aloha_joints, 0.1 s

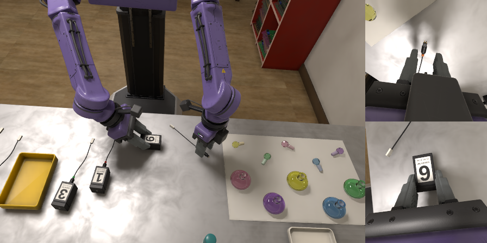R joints 95 -16 17 32 43 -63 109, 634 94 29, 0 62 -79, 100 -1 0, 35. L joints 109 -7 -20 55 46 -66 50, 657 275 36, 6 -4 -100, 75 -66 7, 32. Torso joints 711. Camera 1052 163 682, -60 6 -80, -2 100 8
[1.911, -0.117, -0.346, 0.957, 0.811, -1.144, 0.872, 0.34, 1.651, -0.279, 0.294, 0.567, 0.751, -1.093, 1.906, 0.37, 0.711]

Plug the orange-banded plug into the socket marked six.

[1.859, -0.125, -0.368, 0.869, 0.791, -1.241, 0.966, 0.34, 1.651, -0.279, 0.293, 0.569, 0.750, -1.090, 1.905, 0.26, 0.711]
